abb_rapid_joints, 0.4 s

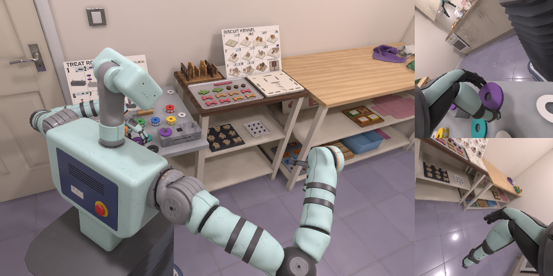R joints -10 84 41 109 110 -90 39, 430 -499 268, 0 0 -100, 100 0 0, 81, tips 13 -10 103, 18 89 104, 3 90 105. L joints 16 65 -12 122 110 -80 -17, 387 250 70, 0 0 -100, -25 97 0, 60, tips 13 -3 105, 20 -76 105, 6 -76 105. Torso joints 188. Base. Camera -288 -478 942, 67 35 -65, 52 -85 8
T_ROB_R: MoveAbsJ [-9.6,83.5,41.4,108.6,110.1,-89.7,39.0], vmax, fine, tool0;
T_ROB_R: g_MoveTo 80.6;
T_ROB_R: Set_thumb [12.6,-10.4,103.3];
T_ROB_R: Set_index [17.8,89.0,104.3];
T_ROB_R: Set_middle [3.4,89.6,105.3];
T_ROB_L: MoveAbsJ [16.2,64.6,-12.2,121.7,110.3,-80.1,-17.3], vmax, fine, tool0;
T_ROB_L: g_MoveTo 60.2;
T_ROB_L: Set_thumb [12.6,-3.4,104.5];
T_ROB_L: Set_index [20.3,-75.9,105.4];
T_ROB_L: Set_middle [5.6,-76.3,105.0];
Set_torso [187.6];
Set_base [0.0,0.0,0.0];

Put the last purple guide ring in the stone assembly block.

T_ROB_R: Set_thumb [12.6,-10.3,103.3];
T_ROB_L: MoveAbsJ [33.5,63.8,-17.5,114.3,110.7,-83.4,-2.7], vmax, fine, tool0;
T_ROB_L: g_MoveTo 45.7;
T_ROB_L: Set_thumb [13.5,-10.4,104.5];
T_ROB_L: Set_index [20.0,-71.1,105.5];
T_ROB_L: Set_middle [5.6,-73.1,104.7];
